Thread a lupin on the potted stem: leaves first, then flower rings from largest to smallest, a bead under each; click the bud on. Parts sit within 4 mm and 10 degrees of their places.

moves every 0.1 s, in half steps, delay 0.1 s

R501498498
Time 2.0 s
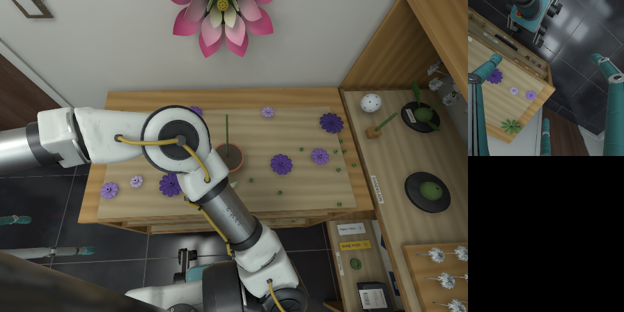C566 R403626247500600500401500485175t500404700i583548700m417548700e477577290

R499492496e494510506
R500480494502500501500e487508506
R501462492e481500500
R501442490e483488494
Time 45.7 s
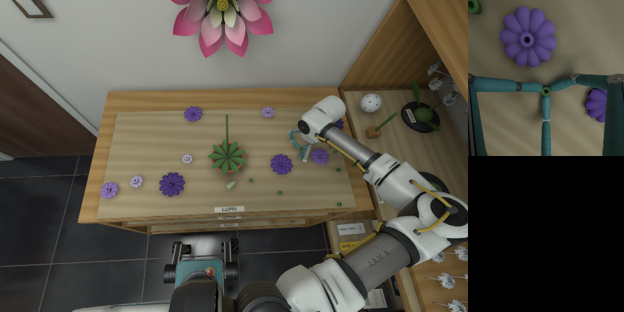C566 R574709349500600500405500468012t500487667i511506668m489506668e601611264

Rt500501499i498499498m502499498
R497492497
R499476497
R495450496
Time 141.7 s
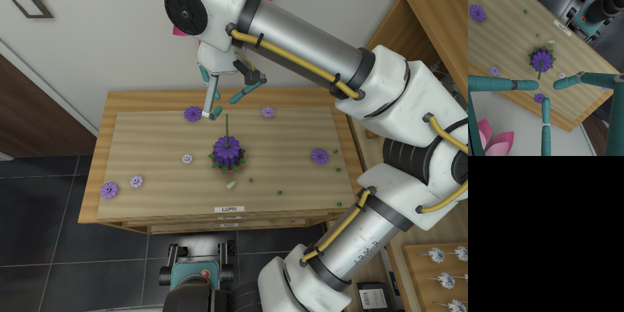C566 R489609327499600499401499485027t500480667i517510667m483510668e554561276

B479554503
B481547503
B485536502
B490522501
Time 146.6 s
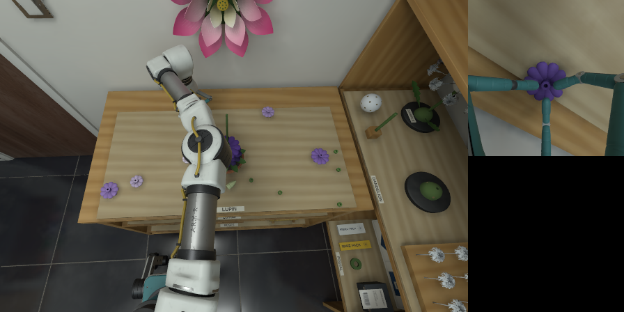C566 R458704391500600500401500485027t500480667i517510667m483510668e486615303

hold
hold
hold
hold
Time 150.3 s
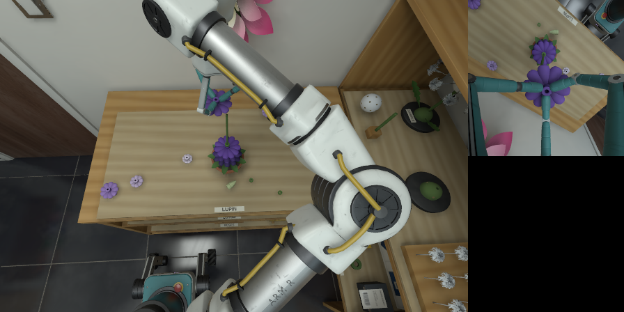C566 R494618336499600501401500486013t500488667i512507667m489506667e544574264

hold
R508494490
hold
hold
hold
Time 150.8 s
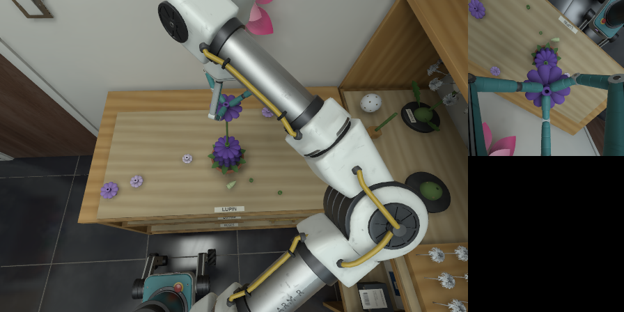C566 R497617334500600500401500485013t500488667i512507667m489506667e546575262

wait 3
R496496499
hold
hold
R497498497
Rt500502498m502500500
R497500497
R499512497
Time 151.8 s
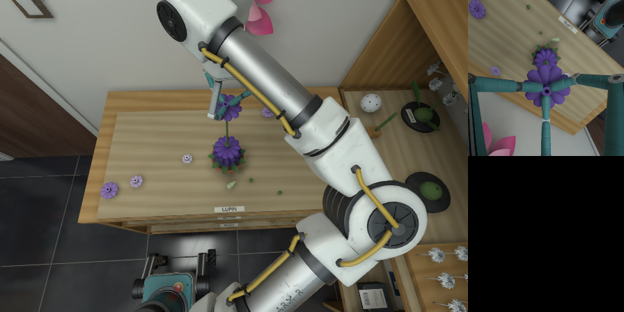C566 R497617334500600500401500485013t500488667i512507667m489507667e546575262

R501526498e510512495
R503534499e512516496
R503534499e512516496
R501530498e511518497
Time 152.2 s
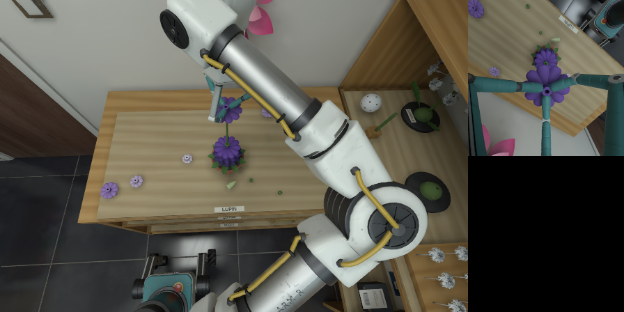C566 R497621334500600500401500485013t500488666i512507667m489507668e548576262

R499528497e509514499
R497530497
R496530499
R496524499
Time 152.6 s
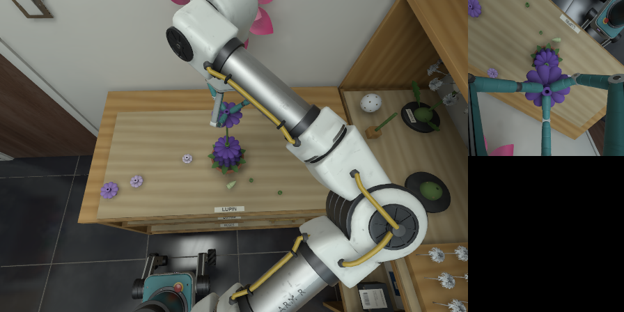C566 R497626334500600500401500485013t500488666i512507667m489507668e549578262

Rt500502500m502498499
hold
hold
hold
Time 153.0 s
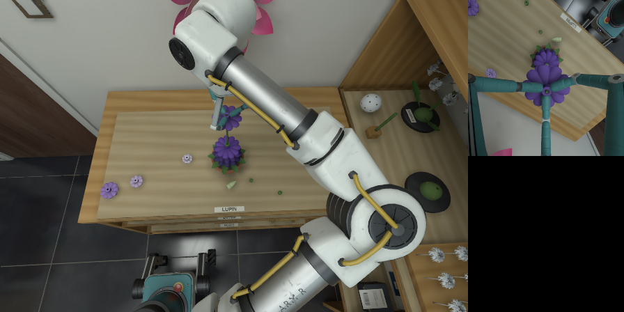C566 R497629334500600500401500485013t500488667i512507667m489506668e549579262

R497512497
R497528497
R497554497
R499572497
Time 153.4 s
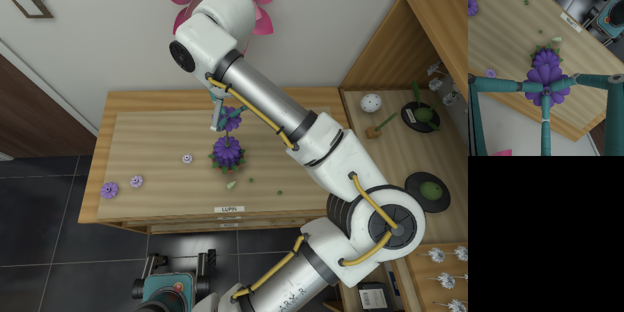C566 R497632334500600500401500486013t500488667i512507667m489506668e550581262

R499584497e515534499
R499586497
R497574497
R497558497
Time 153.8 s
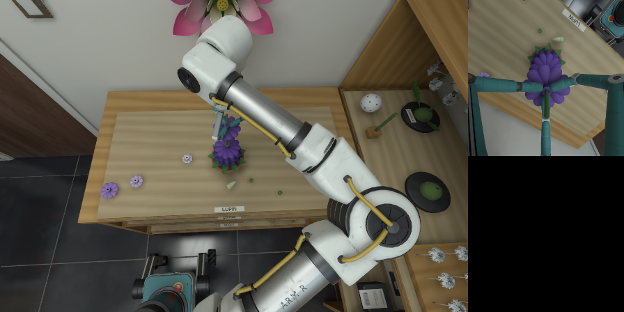C566 R497645334500600500401500486013t500488667i512507667m489506668e552586261

R496534499
hold
R499504497
hold
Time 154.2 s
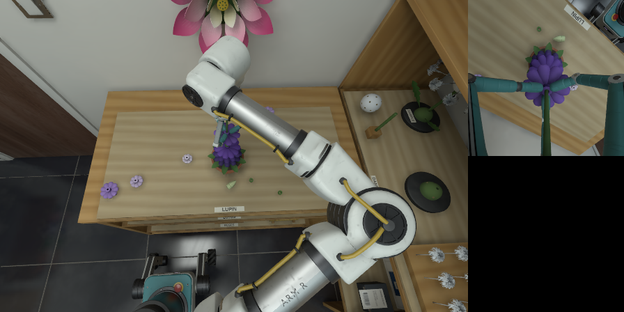C566 R497651334500600500401500485013t500488667i512507667m489506668e553588261

hold
hold
R497482497t500501499i498499499m501500499
R496466499t500499500i499500500m501500500
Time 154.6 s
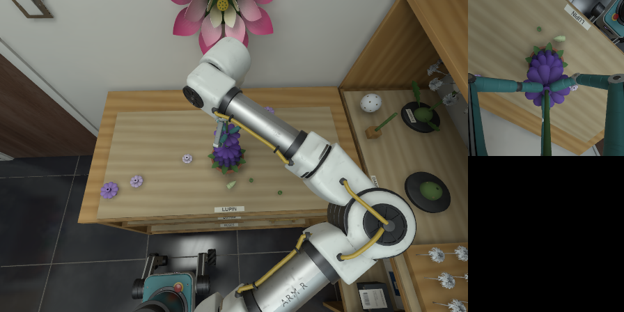C566 R497652334500600500401500485013t500488667i512507667m489506668e553588261

R496436499i501500500m499500500
R496412499t500498500i502501500m498501500e488466498
R499386497t500498500i502501500e480454502
R499370497t500497500i503502500m497502500e475450504
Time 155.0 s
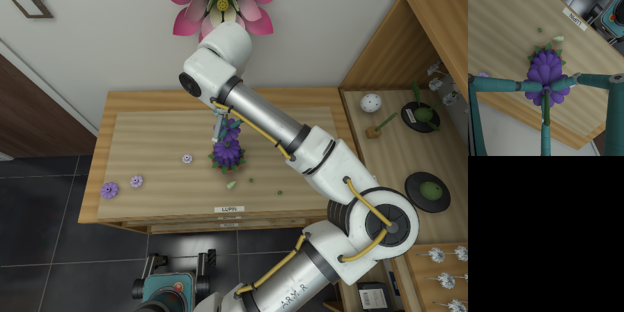C566 R497642334500600500401500486016t500486667i513508668m488507668e552586261

R503374492t500495500i503502500m496503500e478456503
R511392487e487466496
R532424473e508482477
R556454460
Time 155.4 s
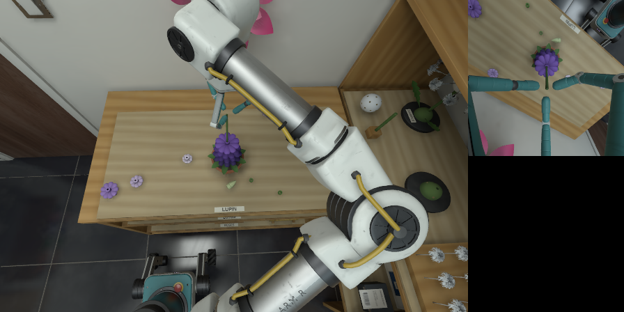C566 R499622333500600500401500486025t500481667i516510668m483510668e549577260

R580488445
R592518438
R595550437
R588576439
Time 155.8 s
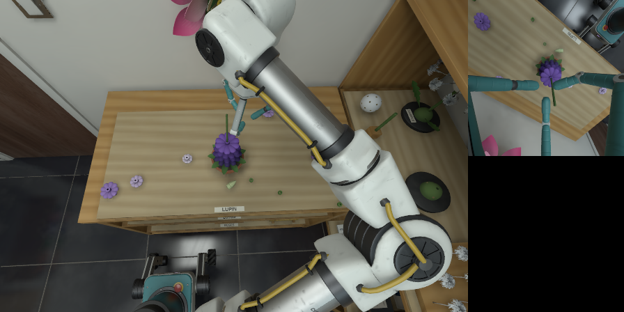C566 R513623324500600501401500485026t500481667i516510668m483510668e558583251

R578600444
R570612450
R564622454
R558624458
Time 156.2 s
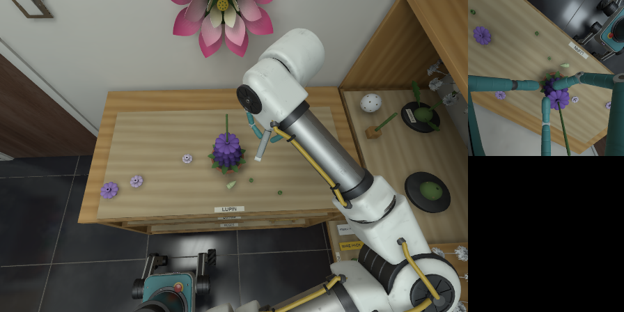C566 R525640316500600500401500485026t500481667i516510668m483510668e567596239

R556628460
R553630463
R550632464
R548632465
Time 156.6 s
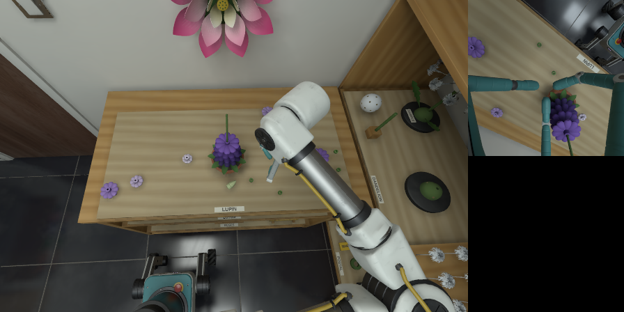C566 R535661310500600500401500486026t500481667i516510668m483510668e572607228

R546632465
R545632467
R542628468
R539618471
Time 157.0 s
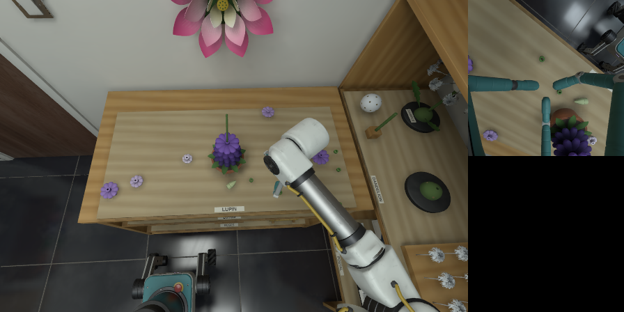C566 R542683305500600500401500485026t500481667i517510668m483510668e574614219

R531598477
R523574482
R512544489
hold
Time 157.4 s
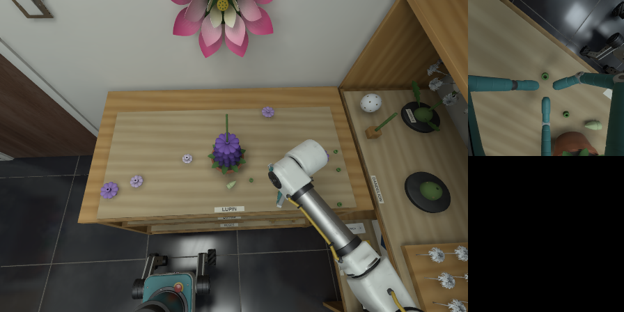C566 R547697302500600500401500485026t500481667i517510668m483510668e574616215

hold
R499498497
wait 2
R498508499
R498522499
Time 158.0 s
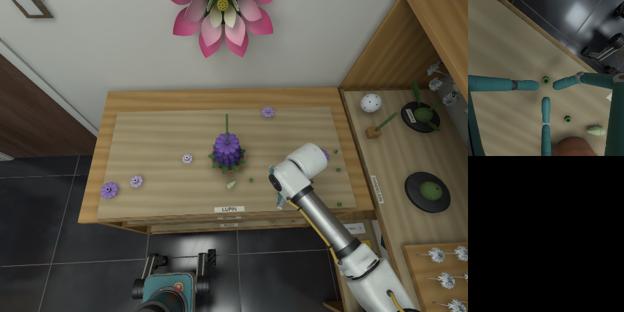C566 R547698302500600500401500485026t500481667i517510668m483510668e574617214

R498540499
R499550497
R499550497
R499542497
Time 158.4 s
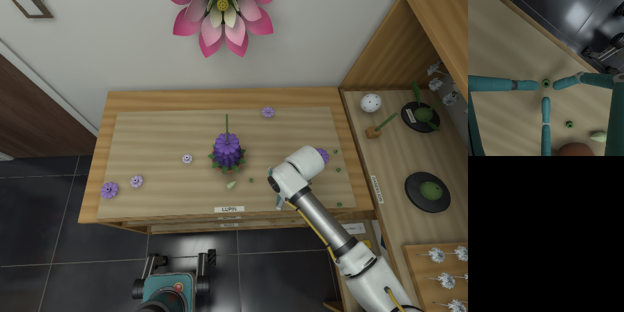C566 R547705302500600500401500485026t500481667i517510668m483510668e574617215

R497526497
hold
hold
hold
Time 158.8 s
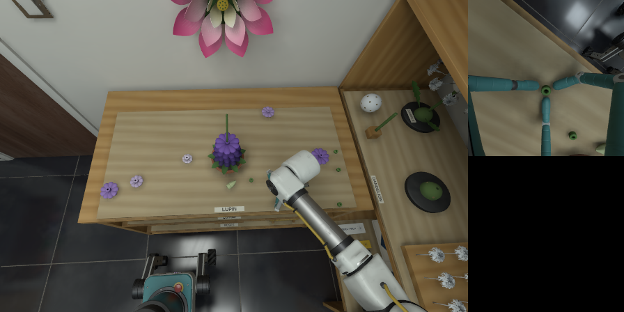C566 R547709302500600500401500485026t500481667i517510668m483510668e574617216

R498500499t500502501i497498500m503498500
Rt500504501i496497500m505497500
Ri496497500
Rt500505501i495497500m505497500
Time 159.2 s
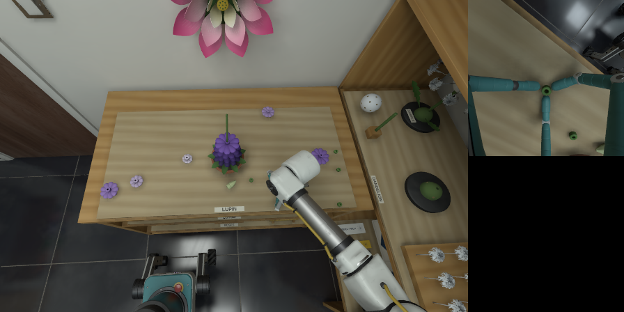C566 R547709302500600500401500486017t500484667i513507668m488507668e574617216

Rt500505501i495498500m505497500
R497500497t500505500i495498500m505497500
Rt500501499i498499498m502499498
Rt500501498i498498497m502499497
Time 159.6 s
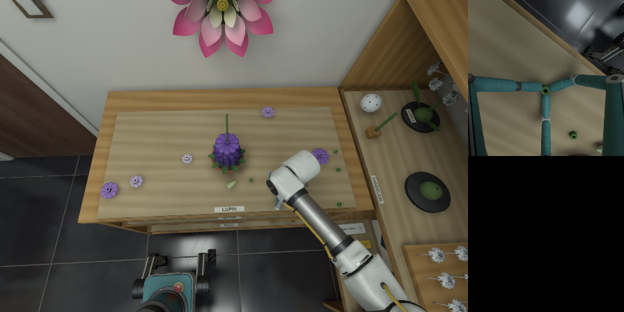C566 R547709302500600500401500486011t500486668i510506668m490506669e574617216

R497498497
R497486497i498498499
R496468499m502499499
R496442501
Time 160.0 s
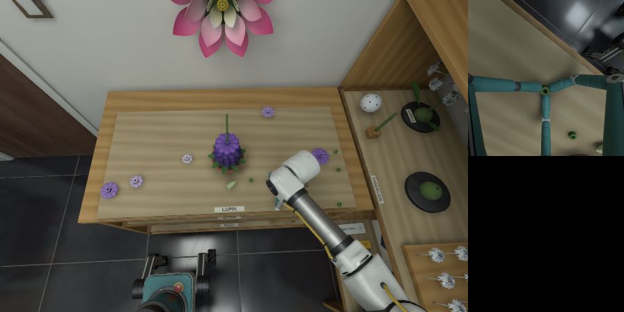C566 R547708302500600500401500485012t500486667i510506667m490506667e574617216

R491418503
R482394509
R474376514
R466368518
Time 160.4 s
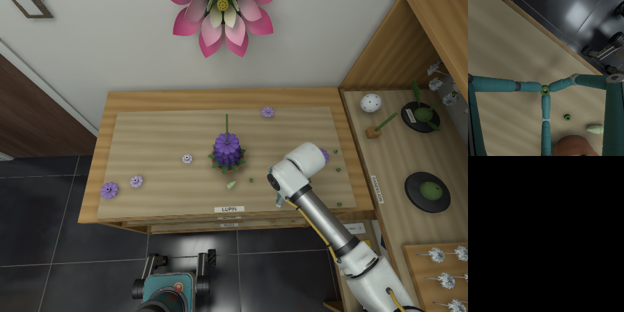C566 R545694304500600500401500485012t500486667i510506667m490506667e574616216

R463364521
R459364522
R458364524
R456364525
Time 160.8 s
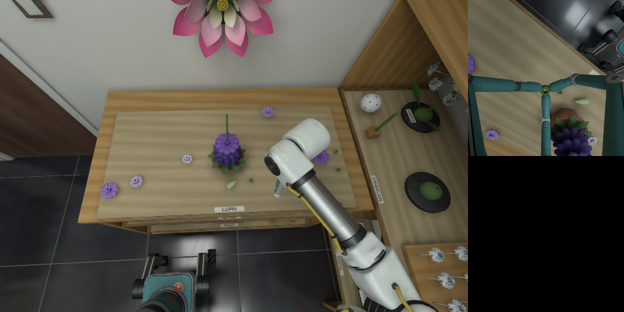C566 R539672307500600501401500485012t500486667i510506667m490506667e573612222

R453366526
R448368529
R443372531
R437376536
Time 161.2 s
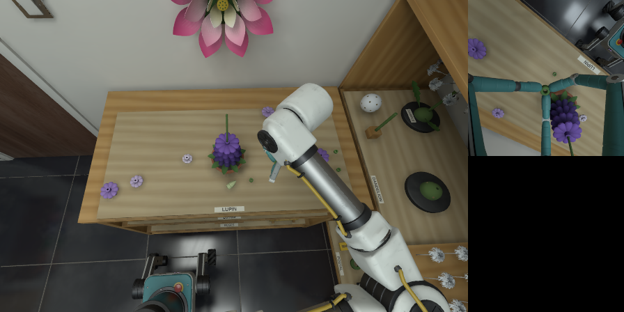C566 R532651312500600500401500485012t500486667i510506667m490506667e570606233

R430382540e463424574
R421390545
R416396550
R408404554
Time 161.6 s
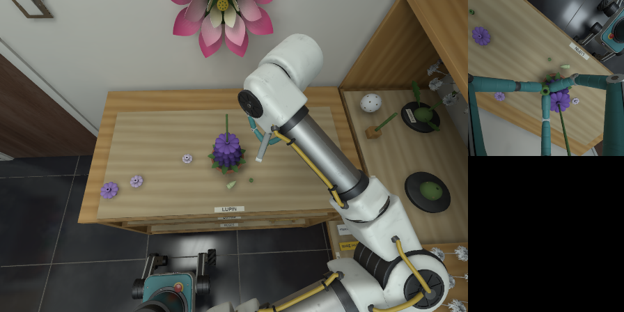C566 R520633320500600500401500485012t500486667i510506667m490506667e564594246

R404416559e437422574
R402428558e431416568
R408440555e432416553
R421456545e441436544
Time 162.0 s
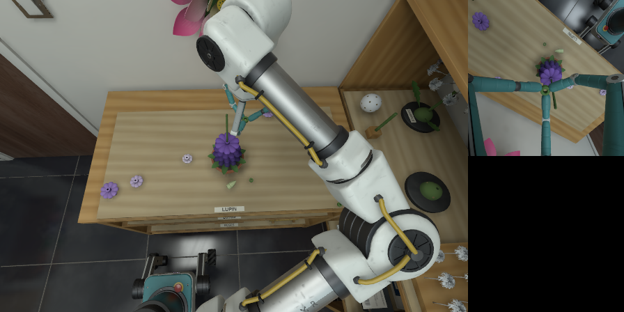C566 R507622328500600500401500485012t500486667i510506667m490506667e555584256

R440470535
R463482521i498498498m501499500
hold
hold
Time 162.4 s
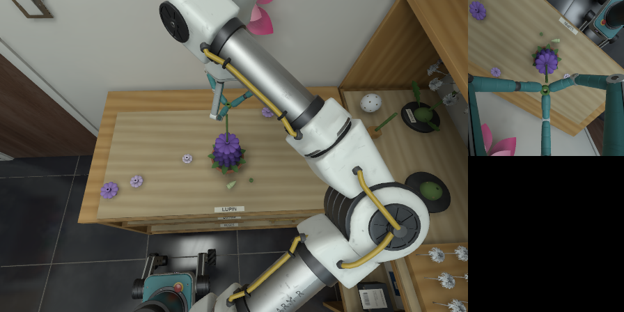C566 R497617334500600500401500486012t500486667i510505667m490506667e547575262

hold
R497496497
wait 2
R497512497
R495528496
